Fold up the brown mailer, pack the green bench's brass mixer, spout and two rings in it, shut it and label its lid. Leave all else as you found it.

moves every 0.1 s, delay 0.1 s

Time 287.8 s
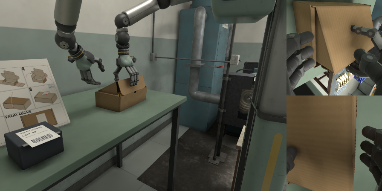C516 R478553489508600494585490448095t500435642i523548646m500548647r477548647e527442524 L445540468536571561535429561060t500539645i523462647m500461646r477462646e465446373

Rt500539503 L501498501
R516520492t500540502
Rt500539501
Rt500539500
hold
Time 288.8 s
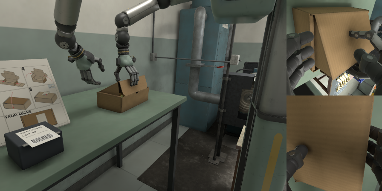C516 R477552489507600495585492448083t500452645i523553647m500553646r477553646e527442524 L445540468536571561535429561060t500539645i523462647m500461646r477462646e465445372

R501497500500499500500i500491500m500491500r500491500
R500494501501498501500t500520498i500491500m500490500r500490500
R499493502t500515498i500491500m500491500r500491500
R497493504499499497500t500508499m500492500r500492500
R495496506498499496500t500503499i500492500r500493500
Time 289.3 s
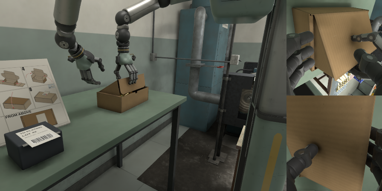C516 R476549489504600497586495450063t500468645i523549646m500548646r477548646e527439524 L445540468535571561535429561060t500539645i523462647m500461646r477462646e465445372

R493498507498500496500t500498500m500493500
R492502507t500494500m500494500
R493505505t500491500i500495500 L501500501
Rt500489501r500496501
R499503502t500487501i500496500m500496500
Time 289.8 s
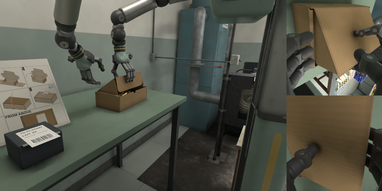C516 R472549492509600495586490450064t500464644i523546646m500546646r477546646e525440521 L445540468536571561535429561060t500539645i523462647m500461646r477462646e465445373

Rt500487500r500497501
Rt500489500i500497501m500497501
Ri500498501m500498501r500498501
Rt500498500r500498500
R502501499i500498500m500498500
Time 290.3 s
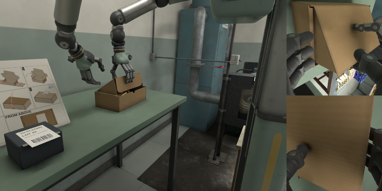C516 R472550492509599495586489450080t500449645i523547647m500547647r477547647e525440521 L445540468536571561535429561060t500539645i523462647m500461646r477462646e465445372

R504502497501500502500t500501500r500498500
R505504496503500504500t500501500m500498500
R505506496504501506500
R506506497503500506500i500499500m500499500r500499500
R505506497502500505500t500502500
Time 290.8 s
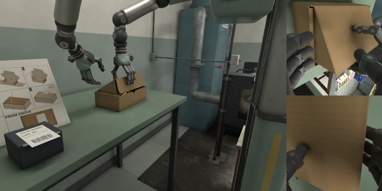C516 R474552491503600498586496449080t500449645i523547647m500547647r477547647e527441524 L445540468536571561535429561060t500539645i523462647m500461646r477462646e465445372

R505506497502500504500t500503500
R505506497502500503500m500499500
R504504497t500504500i500499499m500499500r500499499
Rt500505500
hold
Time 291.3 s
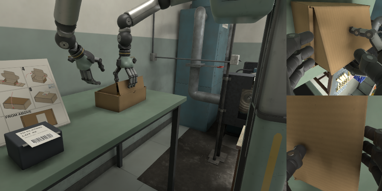C516 R475554490498600501586503450082t500447645i523547646m500547647r477547646e528442525 L445540468536571561535429561060t500539645i523462647m500461646r477462646e465445372

Rt500506500m500500501
Rt500507500m500500501r500500501
R506501496497500495500t500507501i500500501m500499500
R510502494494500489500t500507501m500499500 L501499499
R511503493492500488500t500508501m500500499
R510503494492500489500
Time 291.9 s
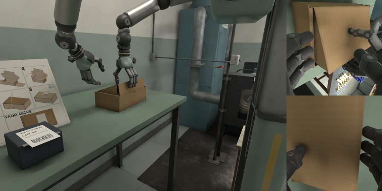C516 R477555489506600497586493450081t500448645i523548647m500547647r477547647e527443523 L445540468536571561535429561060t500539645i523462647m500461646r477462646e465445372

R509504495494500491500t500509501r500501500
R508505496496500493500i500501500m500501500
R507506496t500506500
R506506496t500504500
R505505497t500502500
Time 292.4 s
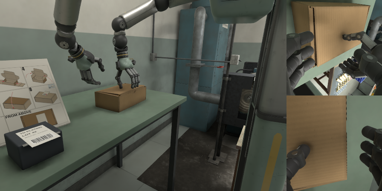C516 R480557487517598490584480450076t500454645i523548647m500548647r477548647e525446521 L445540468536571561535429561060t500539645i523462647m500461646r477462646e465445372

Rt500501500
R503500499t500500499
Rt500499500
R502499500t500498500
R500492502501500501500t500497500
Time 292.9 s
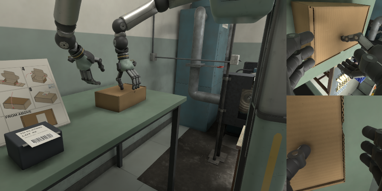C516 R481558486518598490584479450076t500454645i523548647m500548647r477548647e525447521 L445540468536571561535429561060t500539645i523462647m500461646r477462646e465445372

R497484504502500504500t500497500
R489487511506500510500t500497500
R482496519511500516500
R485505517510500515500
R491510510506500510500
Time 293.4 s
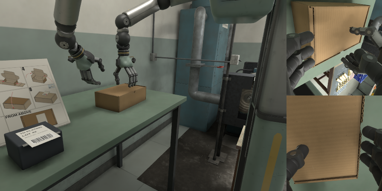C516 R474555493498600501586502449079t500451645i523548647m500548647r477548647e528443526 L445540468536571561535429561060t500539645i523462647m500461646r477462646e465445372

R497513504
R500512501
R501511499
R501509499
R501506499
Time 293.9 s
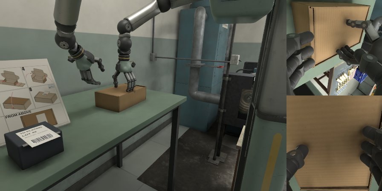C516 R473560494495600503586506450080t500451645i523548647m500548646r477548647e528446525 L445540468536571561535429561060t500539645i523462647m500461646r477462646e465445372

R502506499
hold
hold
R502492499t500501500i500498500m500498500r500498500e500492501 L501502476497492502500t500499500i500502500m500501500r500501500
R502479499501499502500t500505500i500495500m500495500r500495500 L501503453495484503500t500495500i500505500m500505500r500505500
